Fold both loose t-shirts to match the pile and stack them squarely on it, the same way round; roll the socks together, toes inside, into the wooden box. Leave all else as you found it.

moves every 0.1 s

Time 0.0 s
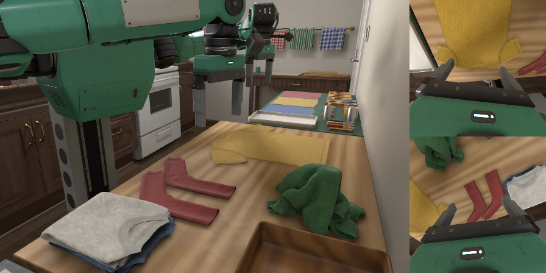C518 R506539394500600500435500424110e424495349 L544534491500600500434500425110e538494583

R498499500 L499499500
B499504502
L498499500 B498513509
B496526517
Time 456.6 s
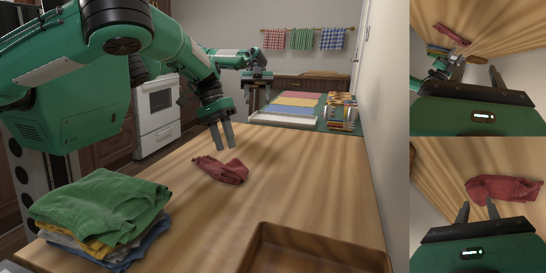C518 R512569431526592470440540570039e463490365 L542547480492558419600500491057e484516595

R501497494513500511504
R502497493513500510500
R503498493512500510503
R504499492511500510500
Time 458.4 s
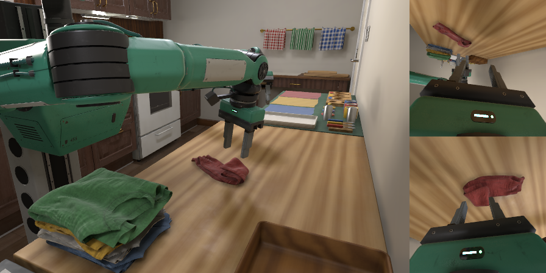C518 R517568422491599511435486575052e459507347 L542547480492558419600500491057e484516595

hold
R498499500
hold
R499499500500499500503 L495500497501501500496
R499499501500498500500 L488502494501502500500
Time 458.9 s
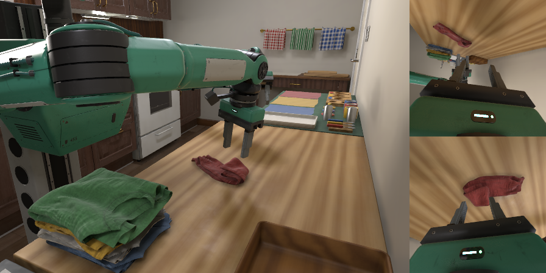C518 R517568423491599511435486575055e459507347 L541547480492559420600500490053e484516595

R498499501500497499500 L483505491502502500496
R498500501500496499500 L480506490502503499500
R499500502500496500507 L478507489502504499495
R499501503499495500500 L477508488502504499500
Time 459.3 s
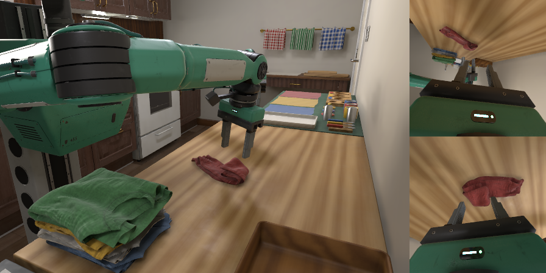C518 R517568423491599510431486571063e460507348 L534550476489561421599500486044e484516595

R499501502499495499504 L477508487502504499495
R499501502500494499500 L476509487502504500500
R498501502500494500505 L475510486503504500494
R498502502500494500500e503500505 L475511486503505499500
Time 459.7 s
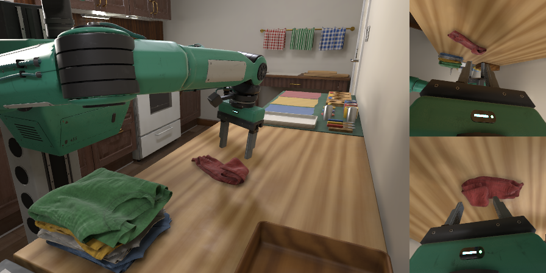C518 R517569424490599508425487565072e461508350 L524554471485563424598500480033e486515593

R499503503500493499505 L475511487503505499493
R499503503500493499500 L476512487503505499500
R498503502500494500506 L477512487503505499494
R499504501499493499500 L478512486503505499500
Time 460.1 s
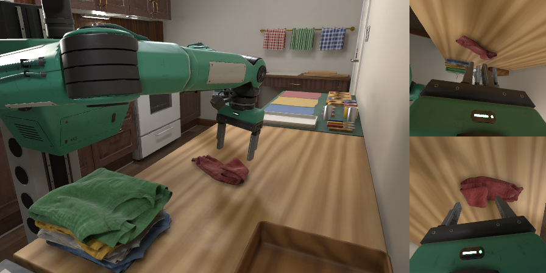C518 R517571426490599507419488557082e462508351 L513561464480568429596499472020e490513590

R499504500499493499505 L480512487503505499493
R499504500500493500500 L482513487503506499500
R499505500500494500500 L484513487503506499495
R499506500 L486513487503505499500
